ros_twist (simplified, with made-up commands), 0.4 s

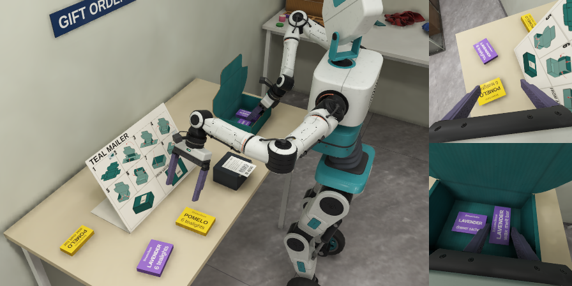R 443 -94 25, 56 -2 -83, -3 -100 0, 62. L 424 592 135, 9 41 -91, 97 -23 -1, 114. Base. Camera -133 1454 1135, 35 -70 -62, -89 -45 0

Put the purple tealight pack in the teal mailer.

right_twist: {linear: {x: -0.005, y: 0.000, z: 0.112}, angular: {x: 0.00, y: 0.00, z: 0.00}}
right_gripper: {position: 0.062}
left_twist: {linear: {x: -0.012, y: 0.245, z: -0.004}, angular: {x: 0.02, y: -0.02, z: 0.58}}
left_gripper: {position: 0.114}
cmd_vel: {linear: {x: 0.000, y: 0.000}, angular: {z: 0.000}}
